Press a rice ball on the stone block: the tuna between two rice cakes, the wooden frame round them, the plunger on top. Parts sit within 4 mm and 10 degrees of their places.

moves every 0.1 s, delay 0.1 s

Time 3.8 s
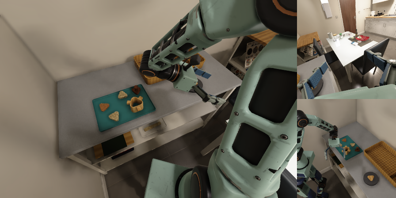C553 R570595329592538497500491400138e544508281

hold
R495502502
R488505504
R479508507499498501500
R472511509498496502500
R466513512498492504500
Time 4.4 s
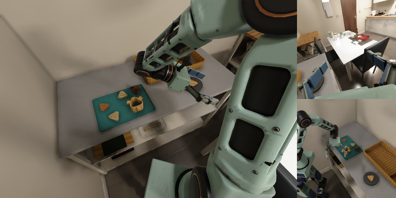C553 R563598331592539498502490401138e543509285

R461515514497488506500
R458516514495486507500
R458517515495485508500
R459516515495484508500
R459516514495484508490e496504506
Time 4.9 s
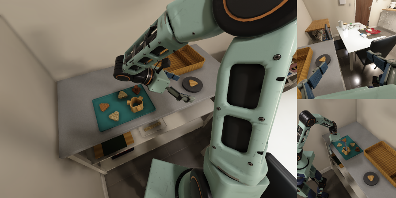C553 R542606339585550516527484405138e538513291

R458516514495484509500e497505507
R459516515495484509482
R460516514495484508500
R459516514495484508485
R458516514495484509500
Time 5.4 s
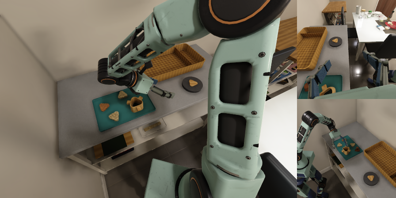C553 R519615347569564533556481419117e535516296

R459516514495484509484
R459516514495484509500e500508511
R458516514495484509485e501509513
R458516514495484509500e500510512
R458516514495484508486e500511512
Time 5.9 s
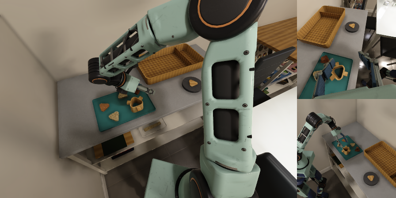C553 R496624354547577543579485441087e533520301

R459516514495484508500e500512513
R459516514495484509500e501512514
R459516514496484509500e501514515
R459518515496484509500
R462519515496486508500
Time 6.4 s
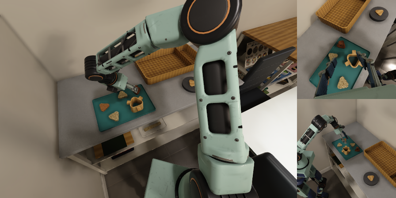C553 R474633362521586546595493468077e532528309

R465520515497489506500
R471520514498493504500
R477520513499496502500
R486518511
R494517509
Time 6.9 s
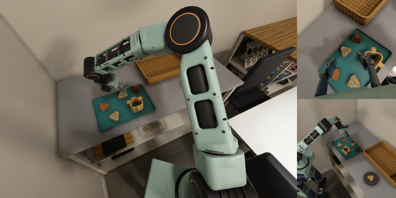C553 R458643370509590543598499482077e527539318

R498512506500500501500
hold
hold
hold
R501501500
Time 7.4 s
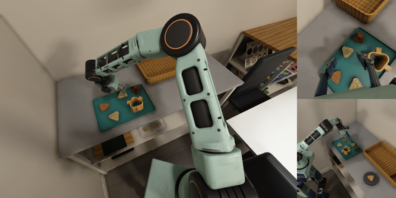C553 R457647372508590543598500483077e525543320

R502508503e503506504
R504515506e502510507
R506519509e501511507
R506520509501501501500e500512507
R505519508
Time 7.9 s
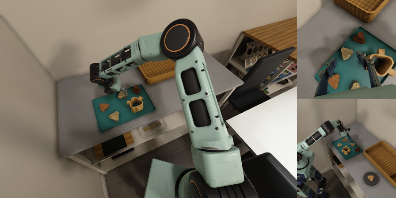C553 R459655375508590544598500482077e526548323

R504514506
R502507503500500500500
hold
hold
R500507504
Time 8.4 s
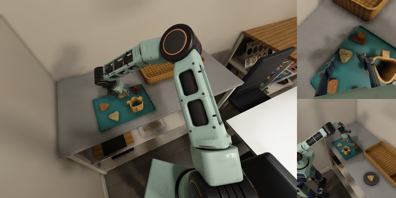C553 R460658377508590544598501481077e526550324

R501513507
R501517508499500499500
R501515508
R501513506
R501509504
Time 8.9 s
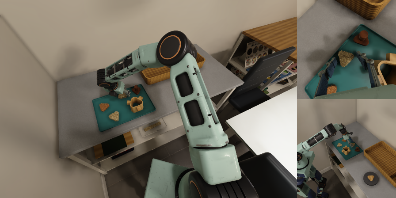C553 R461665381509590543598499481077e524555326

R500504502
hold
R499500500
R500500500500499500472
R500500500
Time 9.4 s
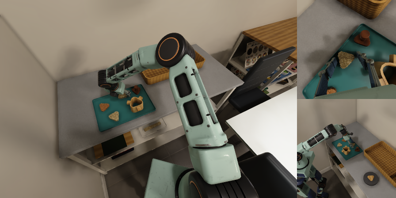C553 R460667381508590543598500482077e524557327

hold
hold
hold
hold
hold
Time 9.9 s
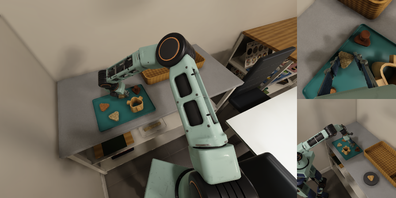C553 R460667381508590543598500482052e524556326

hold
hold
hold
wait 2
R500491500
R502481500
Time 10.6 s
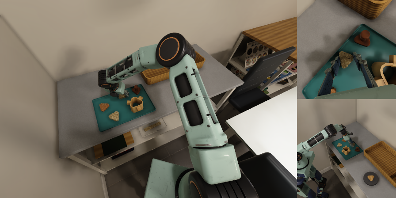C553 R460667381508590543598499482050e524556326

R509472501
R520470502500501500500e522479494
R535476504e532479494
R547484505500501500500e537479493
R553492505
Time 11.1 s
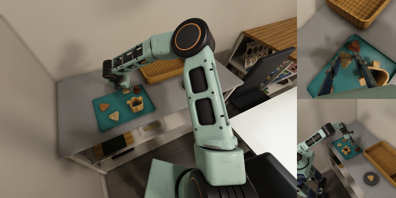C553 R472654382509590543598500481050e533547323

R555496505500501500500
R555499505499502500500
R555498505e535489489
R556498506e535490488
R555498505500501500500e532491486
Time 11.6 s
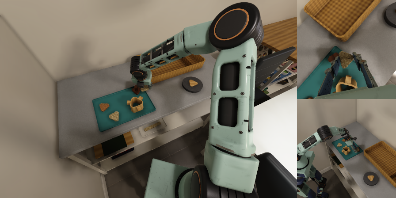C553 R502652385509590543598500480050e553537317

R554498505500502500500e530492485
R555499505e529493485
R555498506500502499500e528494485
R555498505
R555498505
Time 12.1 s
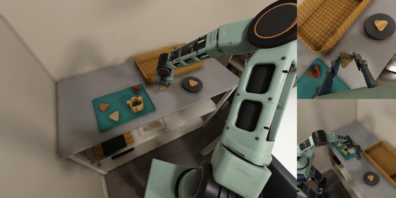C553 R532651388510590543597500477050e570533309

R555498505500501500500
R555499505500502500500
R554498505e527503486
R550498505
R546499504500501500500
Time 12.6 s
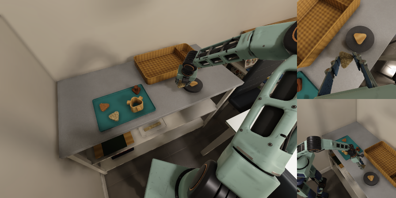C553 R564650390511590542597500475050e587533299

R539499504
R534499504
R527499503
R520499502
R511499501
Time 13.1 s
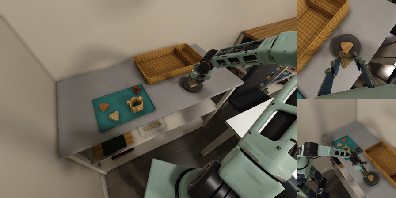C553 R580650392511590542597500475050e593535295

R504499500
hold
R500500500
R500501501
R502502507501499500500
R504504513501497500500
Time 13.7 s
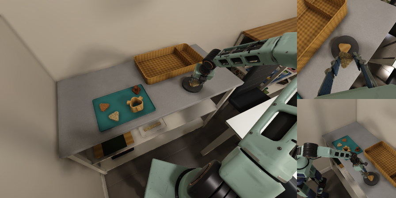C553 R582650392511590542597500475050e595536295

R506508519500495500500
R506510523500493500500e513526511
R506512523500492500500
R506514519500493500500
R503515512501495500500
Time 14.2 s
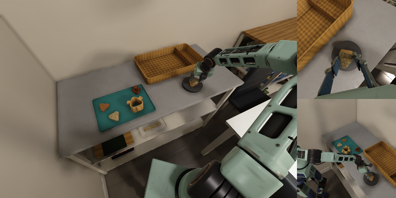C553 R585655403506590543599500486050e601549301

R501514506501497500500
R501511502501498500500
R501508501500499500527
R500504500
hold
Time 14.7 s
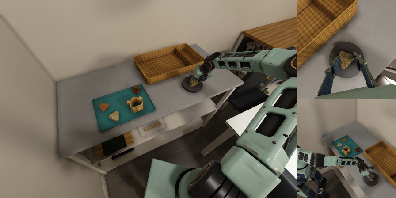C553 R586661406504590543600500491052e602553302

hold
hold
hold
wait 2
R500491500
R498482499
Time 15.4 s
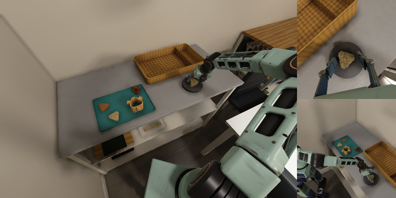C553 R586661406504590543600500491077e602553303

R489477496
R478477492500499500500
R464483488500498500500e487479496
R455491484500497500500e483480499
R451498482500496500500e481482502
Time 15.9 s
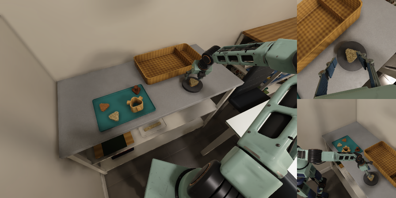C553 R577650403504590544600500492077e598544300

R451500481500495500500e481485504
R449500481500494500500e481487505
R448500482499494500500
R449500482499494500500
R449501481499494500500
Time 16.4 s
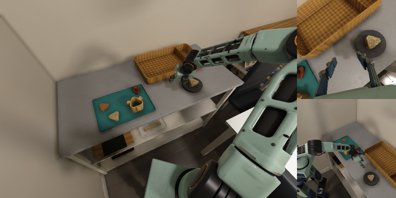C553 R550650393500590544600499501077e587535302

R449501480500493501500
R450501481500493501500e481496507
R450500481500494500500e481498508
R449500481499494500500
R449500481499494500500
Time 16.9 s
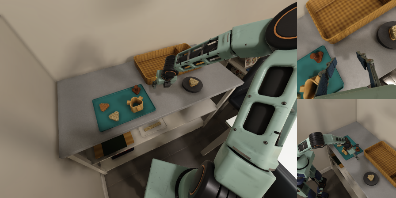C553 R522650383495590544599499513077e575531305

R450500482500494500500
R450501481500494500500
R449501481500494501500e478504511
R450500481500494501500e478506512
R450501481499494500500e475506511
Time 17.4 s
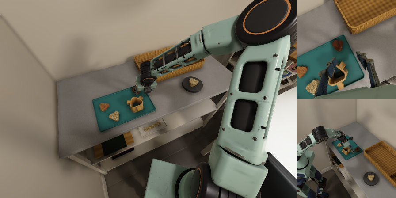C553 R494650372490590543597499524077e561532311

R449500481500494500500e472507510
R450501481500494500500
R450500481500494500500
R450500482500494500500
R450501481500494501500
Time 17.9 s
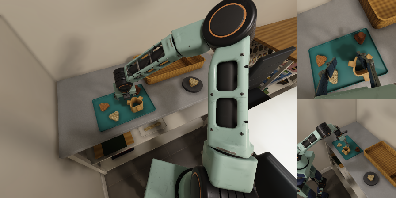C553 R464650361485590541594499535077e542536317

R451501482500494501500e470512507
R455501483500495500500e471513506
R460504486500497500500e472513504
R470512493
R480519501500499501500
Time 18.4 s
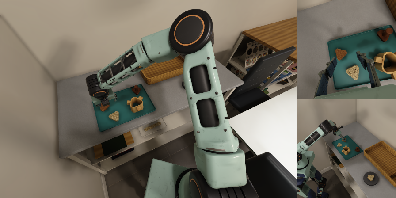C553 R442651353482590540590499543077e528542320

R489521506
R494517506
R498509504
hold
hold
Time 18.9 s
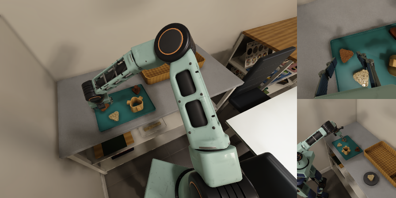C553 R436660355481590540590500543077e522549322

hold
R499505504500499500500
R498511507
R498514508500499500500
R498513507
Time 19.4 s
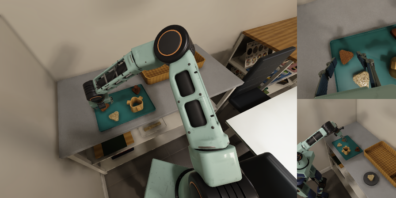C553 R435662357481590540590500544077e521551323

R498510505
R498508503
hold
hold
R500500500500500500478
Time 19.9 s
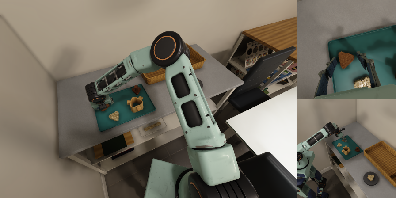C553 R434667359481590540590500545077e520555325

Re503502502
hold
hold
hold
hold
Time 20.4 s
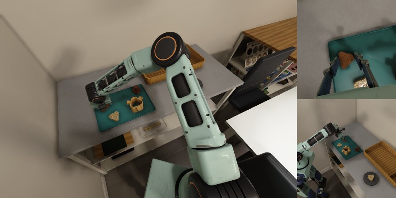C553 R434667359481590539589500545057e520555325

R500491500
R500481500
R500470500
R503465501
R515465505e522479494
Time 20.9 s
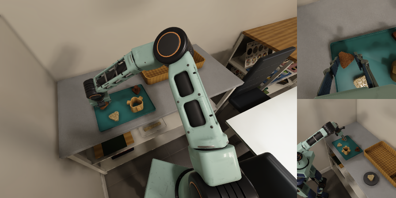C553 R434660359481590540589500545057e522551323

R530470509500501500500e532479494
R543481512500503500500e536480494
R549492513500505500500
R551499514499506500500
R552501515499506500500
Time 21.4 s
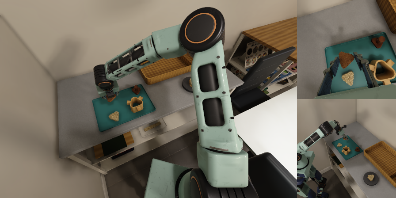C553 R451647364482590541591500541057e538540320

R552500515500506500500e533491492
R552500514500506499500e532492491
R551500514500506499500e529492489
R552500515500507500500e528492488
R552500515500507500500e527493488
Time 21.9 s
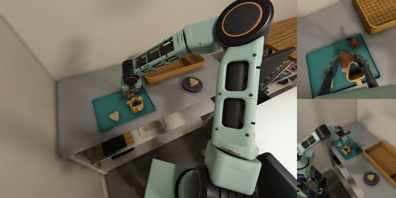C553 R483647372487590542596500529057e559533313

R551500514500506499500e526495488
R551500514500506499500
R552500514500507500500
R552500514500507500500
R553500515500506499500
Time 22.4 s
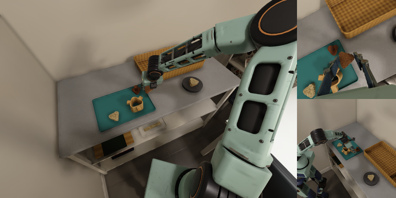C553 R508647379492590544598500519057e570531307

R552499515500506499500e525502489
R553500515500507500500
R552501514500507500500
R551500514500506500500
R551500514500506500500
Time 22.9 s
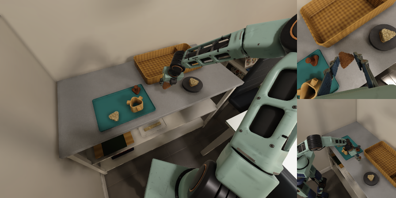C553 R536647387497590544600500507057e582531301

R553500514501506499500
R552500514501506499500e522510492
R550500513500506500500e523513493
R547501513500505500500
R541503512500504500500
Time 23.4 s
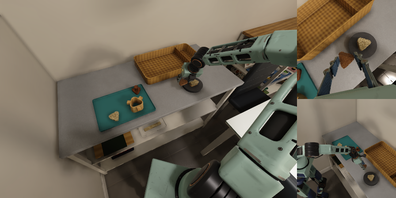C553 R565647394502590544600500496057e594537296

R535504510
R531505508501502499500
R524506506
R518505505
R510504503
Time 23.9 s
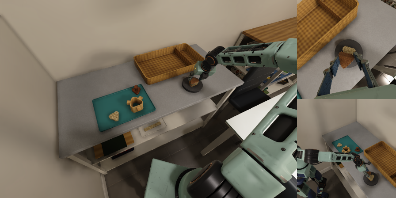C553 R583649399504590544600500491057e601543295

hold
hold
hold
hold
R500502505
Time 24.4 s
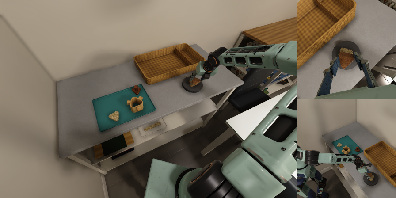C553 R585650400505590544600499491057e602544295

R501504510
R501507513499499500500
R501509513
R501509510
R500510505501500500500
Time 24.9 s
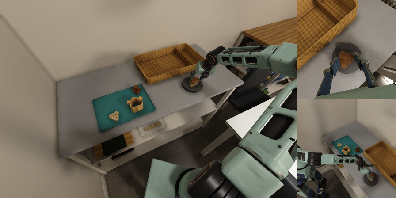C553 R586653405504590543600499492057e602549299

R501508501
R500506500500499500520
R500503500
R500501500500500500500
hold
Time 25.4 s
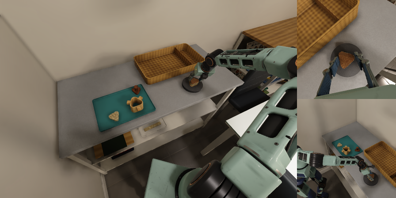C553 R586657406504590544600499493065e602552301

hold
hold
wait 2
R500490500
R498480499e502492493
R488475494500499500500
